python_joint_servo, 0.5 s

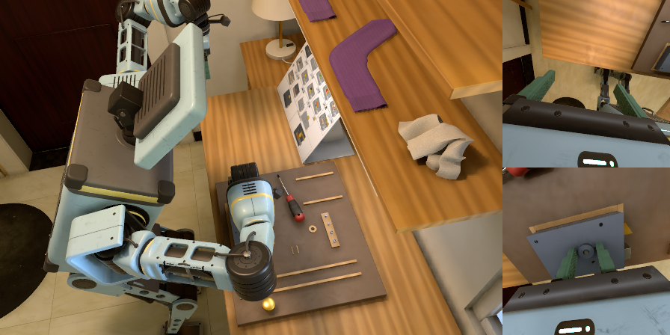R joints 132 29 -104 123 -86 77 -90, 390 -85 71, 0 0 -100, 5 -100 0, 36. L joints 28 111 40 122 129 -107 46, 316 364 324, 0 0 -100, 0 -100 0, 110. Torso joints 359. Base. Camera 383 -764 1152, 2 63 -78, 99 -13 -7
right.servo_j([2.310, 0.498, -1.824, 2.146, -1.498, 1.350, -1.574])
right.gripper.move(0.036)
left.servo_j([0.494, 1.930, 0.695, 2.136, 2.252, -1.868, 0.808])
left.gripper.move(0.110)
torso.move(0.359)
base.move(0.000, 0.000, 0.000)

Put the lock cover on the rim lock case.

right.servo_j([2.334, 0.504, -1.796, 2.148, -1.459, 1.373, -1.582])
right.gripper.move(0.040)
left.servo_j([0.495, 1.929, 0.696, 2.136, 2.252, -1.869, 0.809])
